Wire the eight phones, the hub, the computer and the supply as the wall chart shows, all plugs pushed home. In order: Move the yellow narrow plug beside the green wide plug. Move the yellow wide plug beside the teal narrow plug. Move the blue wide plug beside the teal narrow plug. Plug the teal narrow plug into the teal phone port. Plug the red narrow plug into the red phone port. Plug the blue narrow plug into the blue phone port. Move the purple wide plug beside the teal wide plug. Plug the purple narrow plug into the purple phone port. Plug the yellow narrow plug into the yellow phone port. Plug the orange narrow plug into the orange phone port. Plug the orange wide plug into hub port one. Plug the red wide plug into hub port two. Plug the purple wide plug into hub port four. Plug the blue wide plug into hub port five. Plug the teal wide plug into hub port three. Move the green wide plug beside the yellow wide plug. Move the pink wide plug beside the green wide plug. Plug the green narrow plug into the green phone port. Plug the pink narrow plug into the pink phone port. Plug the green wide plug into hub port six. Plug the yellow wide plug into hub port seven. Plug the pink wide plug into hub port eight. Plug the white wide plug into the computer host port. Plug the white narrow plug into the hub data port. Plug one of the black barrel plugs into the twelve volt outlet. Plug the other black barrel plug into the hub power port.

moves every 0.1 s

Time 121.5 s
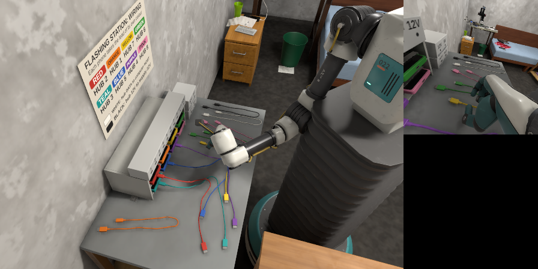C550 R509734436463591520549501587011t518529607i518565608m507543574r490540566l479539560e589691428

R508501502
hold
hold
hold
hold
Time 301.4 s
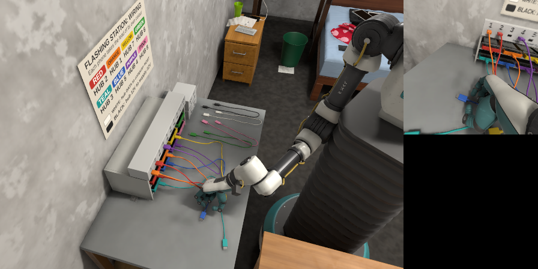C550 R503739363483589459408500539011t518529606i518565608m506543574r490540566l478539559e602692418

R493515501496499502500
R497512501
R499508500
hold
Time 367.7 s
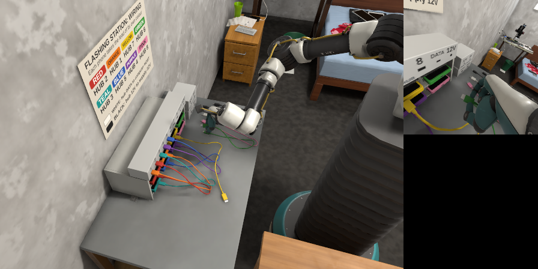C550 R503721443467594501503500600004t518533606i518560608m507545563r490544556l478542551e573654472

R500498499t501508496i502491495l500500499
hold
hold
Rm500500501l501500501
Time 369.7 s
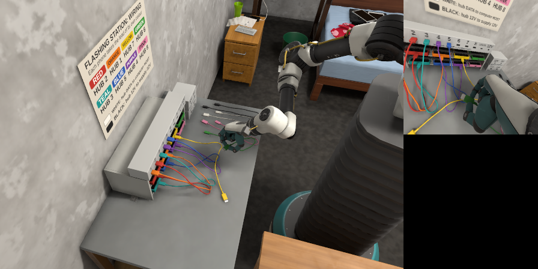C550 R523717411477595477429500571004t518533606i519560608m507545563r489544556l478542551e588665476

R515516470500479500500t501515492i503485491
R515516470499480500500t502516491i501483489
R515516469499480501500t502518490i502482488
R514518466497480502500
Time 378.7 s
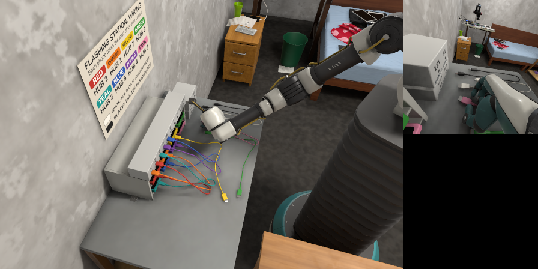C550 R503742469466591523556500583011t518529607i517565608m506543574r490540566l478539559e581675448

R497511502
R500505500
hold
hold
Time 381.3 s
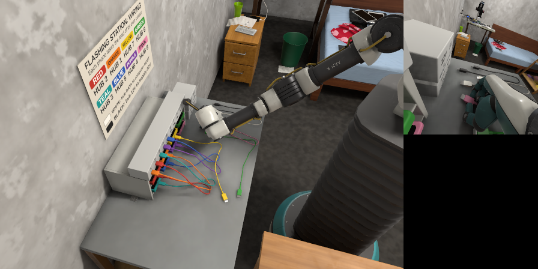C550 R502745470475595517555499584005t518532606i518561608m506543574r490540566l478539559e576672443

Rt500512493i502487492m500500497r500500497l501500497
Rt502518490i504483489r500500497
Rm500500497r500500497l501501497
Rt502519490i504481489m500500497r500500497
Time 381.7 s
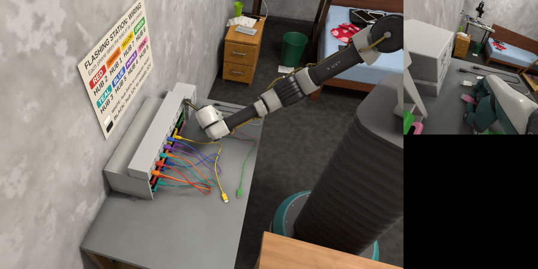C550 R502745470475595517555499584004t519533606i518560607m506544570r490540562l479540556e576672443

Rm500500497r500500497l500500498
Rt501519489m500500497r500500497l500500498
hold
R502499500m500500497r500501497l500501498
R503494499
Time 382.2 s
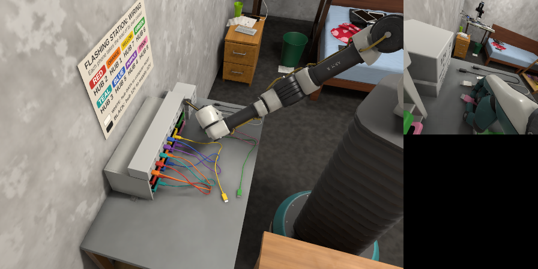C550 R502745470475595517555499584004t519533606i518559608m506544567r490540559l479540553e576672443

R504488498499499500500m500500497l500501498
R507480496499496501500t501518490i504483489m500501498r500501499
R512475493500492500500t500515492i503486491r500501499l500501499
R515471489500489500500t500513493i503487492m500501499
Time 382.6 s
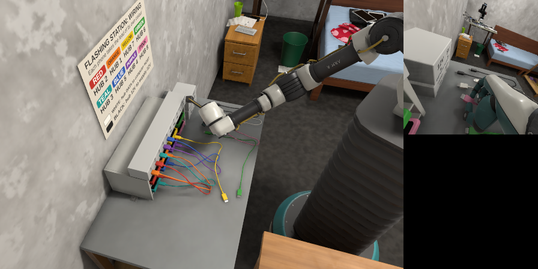C550 R505738468474595515550500587004t519533606i518559608m506544563r490542557l478541551e582674453

R516468487500487500500t500515492i503486491r499501499
R517466486500486500500t501516490i503484489
R518466484500485499500t501518490i501482488r500501499
R516470481500482499500t502519489i502481487
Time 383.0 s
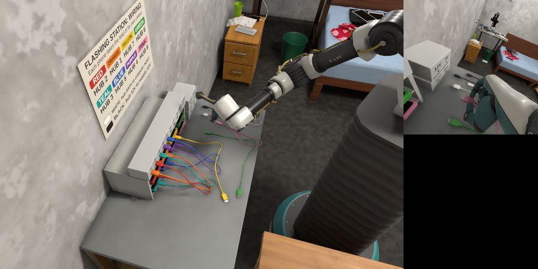C550 R511725462471595510532500595004t518533606i519560608m506545563r490542556l478542551e588671470

R513477478500480499500
R511482476500479499500
R509485476500478500500
R508487476500478500500t502515492i502484490
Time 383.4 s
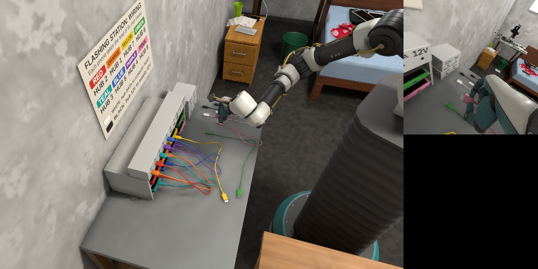C550 R516718453471596502506500600004t517533606i519559609m506545563r490543556l478542551e592669477

R508488476500479500500t502510495i501489493m500501499r499501499l500501499
R508488475500479500500t502508496i501491494
R508488475500478500500
R508491474500478500500m500499500l501499501
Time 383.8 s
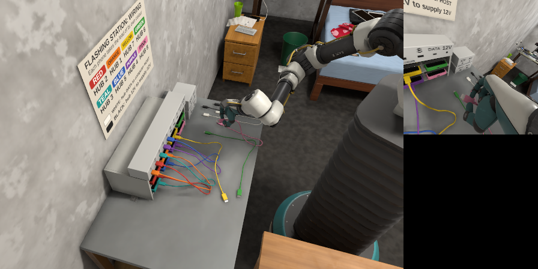C550 R519713442471596492470499596005t518533606i519560608m506546562r489543555l478543550e595668480

R507497472500478500500
R507504470500479500500
R507511468500478500500
R507515467500478500500t501509495i502490494m500500501r500500501
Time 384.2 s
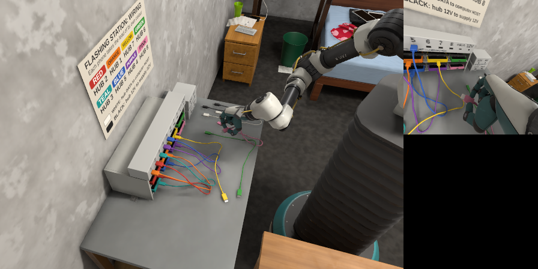C550 R522714430476596484442499581004t518533606i519560608m506545562r489544555l478542551e602675477

R507518466500478500500t501511494i502488493
R507518466500479500500t501513493i502486492
R507518466499479500500t501515492i502484490
R506519465498478501500t502517491i503483489
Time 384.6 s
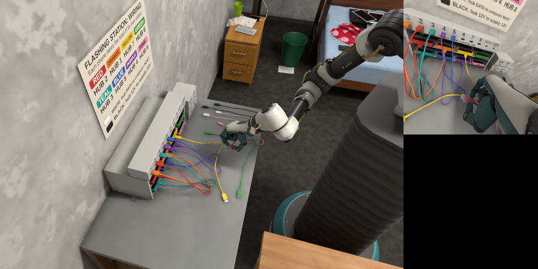C550 R525721417482596478422499563004t518533606i519560608m506545563r490543556l478542551e612684468

R505520463497478502500t502519489i503481487
R504522463494479503500
R502524464492482503500
R500526472492487502500
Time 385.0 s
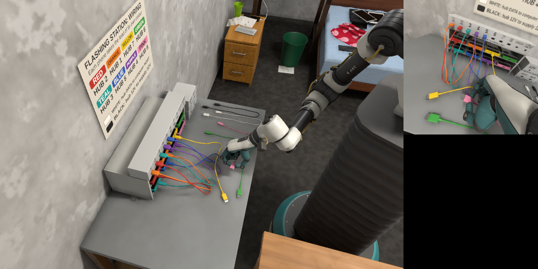C550 R527732400488593466406499533004t519533606i519559608m506545563r490543556l478542551e618688460

R500527485495494501500
R500526495497498501500
R500522499
R500514500t501515492i502485491m500500499r500500499
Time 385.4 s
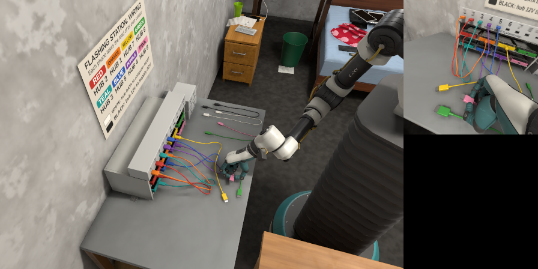C550 R527743396489591461404499527004t519533606i519559608m506545563r490543556l478542551e620690456

Rt501510495i502489494m500501499l500501499
Rt500508496i500491495
R501499499t501508496
Rl500499500
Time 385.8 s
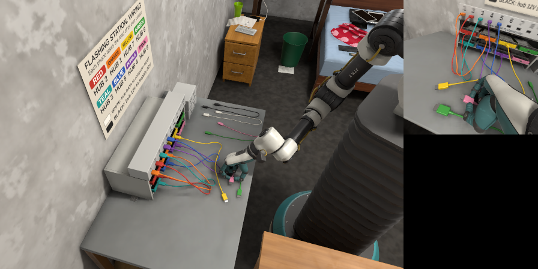C550 R527744396488591461404499527005t518533606i518560608m506546562r490543555l478543550e620690456

hold
hold
hold
hold
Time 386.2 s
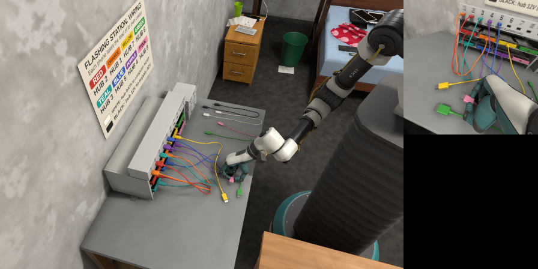C550 R527744396488591461404499527005t519533606i518559608m506546562r490543555l477542550e620690456

hold
R500498500t500504498i501495498
Rt500500501i500500501
Rt500498500i500502500
R501497499t500495501i499504499
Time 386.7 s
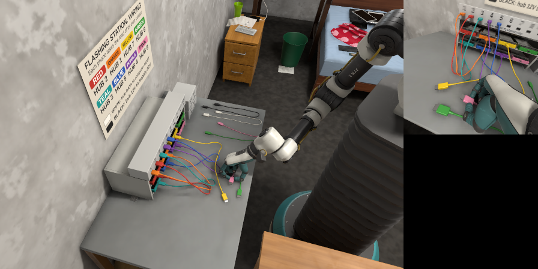C550 R527744396489591461404500527006t519532607i518561609m506546562r490543555l477542550e620690456

R501493499t500496499i499504499
R501488499t500498500i500504500m500499502r500499501l500499501
R500480499500502500500t499500500i500502500m500499505r500497503l500499503
R500471499500505500500m500499506r500499505l501497504
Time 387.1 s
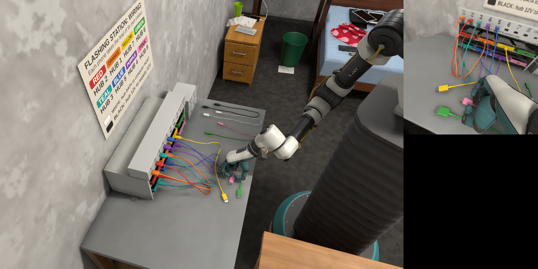C550 R527741396488591461404499528012t519528607i518565608m506545563r490542556l477541551e620689457

R498463499500513500500m500500506r500499504l501499505
R495459500500521500500m500500506r500499506
R493458500500526500500m500499505r500499505l501500502
R492460500500527500500m500499504r500500504l501500502
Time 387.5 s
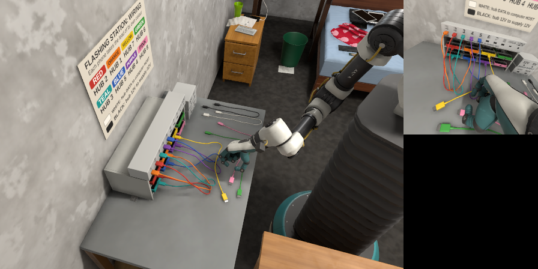C550 R524723397478591465415500552011t518528607i518565608m506544572r490540564l478539557e618691452

R491461500500526500500m500500502r500500502
R491461500500526501500m500500501l500500502
R492465500500524501500
R494471500500520500500
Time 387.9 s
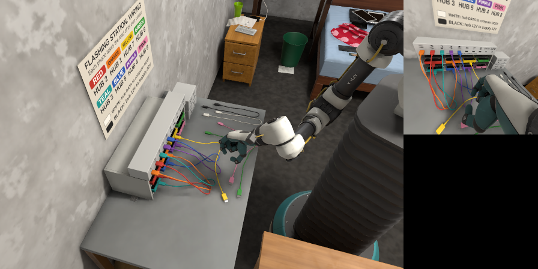C550 R520708398466591475439499579011t518529607i518565608m506544574r490540566l478539559e611692437

R496477500500515500500
R498484500501510500500l501500501
R499492500501505500500
R500496500500502500500
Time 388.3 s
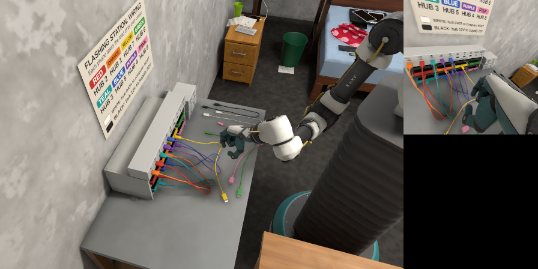C550 R519702398463591481453499588011t518529607i518565608m506543574r490540566l479539560e607690430

hold
R501498499
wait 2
R501499499
hold
R500499499
